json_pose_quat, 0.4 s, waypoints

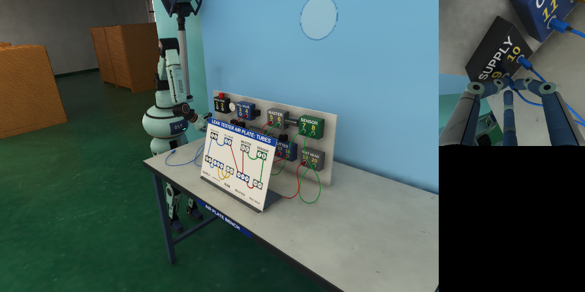R 432 2 115, 10 72 -69, 14 -70 -70, 14, tips 0 -15 146, 11 6 142, -18 2 144. Base. Camera 1666 -1033 738, -68 60 -41, 68 73 -7
{"arm": {"position": [0.432, 0.002, 0.115], "rotation": [0.387, -0.918, -0.044, -0.075], "gripper": 0.014, "thumb": [0.000, -0.015, 0.146], "index": [0.011, 0.006, 0.142], "middle": [-0.018, 0.002, 0.144]}, "base": [0.000, 0.000, 0.000]}

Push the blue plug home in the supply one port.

{"arm": {"position": [0.431, -0.002, 0.112], "rotation": [0.381, -0.920, -0.024, -0.082], "gripper": 0.021, "thumb": [0.000, -0.019, 0.147], "index": [0.016, 0.009, 0.147], "middle": [-0.016, 0.009, 0.147]}}
